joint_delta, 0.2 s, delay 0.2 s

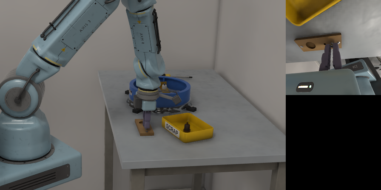R joints 36 35 30 128 -48 31 -134, 444 -84 32, -1 1 -100, -46 -89 0, 7. Torso joints 459. Camera -506 -1114 609, 63 70 -32, 75 -66 3

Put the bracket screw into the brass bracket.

R518475573437539617403493
